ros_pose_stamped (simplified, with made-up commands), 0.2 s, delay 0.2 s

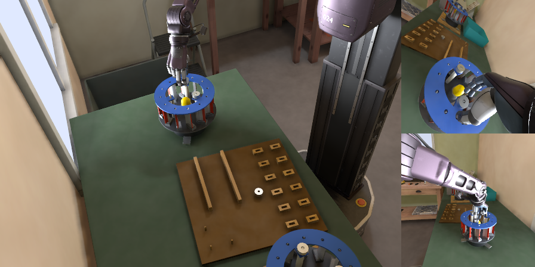R 463 -327 1037, -7 -5 -100, 78 62 -9, 38, tips 12 14 104, 20 64 105, 6 65 105, -9 34 55, -18 33 50. Base. Camera 1038 526 1853, -40 -56 -73, -75 65 -9
pose: {position: {x: 0.4627, y: -0.3269, z: 1.0369}, orientation: {x: -0.432, y: -0.901, z: 0.038, w: 0.020}}
gripper: {position: 0.0381}
thumb: {thumb_x: 0.0122, thumb_y: 0.0138, thumb_z: 0.1044}
index: {index_x: 0.0199, index_y: 0.0642, index_z: 0.1050}
middle: {middle_x: 0.0055, middle_y: 0.0649, middle_z: 0.1053}
ring: {ring_x: -0.0085, ring_y: 0.0338, ring_z: 0.0552}
little: {little_x: -0.0180, little_y: 0.0326, little_z: 0.0501}
base: {forward: 0.0000, left: 0.0000, turn_left: 0.000}

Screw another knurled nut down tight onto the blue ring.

pose: {position: {x: 0.4613, y: -0.3263, z: 1.0303}, orientation: {x: -0.100, y: -0.995, z: 0.002, w: 0.001}}
gripper: {position: 0.0386}
thumb: {thumb_x: 0.0123, thumb_y: 0.0139, thumb_z: 0.1045}
middle: {middle_x: 0.0055, middle_y: 0.0651, middle_z: 0.1057}
ring: {ring_x: -0.0086, ring_y: 0.0338, ring_z: 0.0552}
little: {little_x: -0.0177, little_y: 0.0327, little_z: 0.0502}
base: {forward: 0.0001, left: 0.0001, turn_left: 0.000}
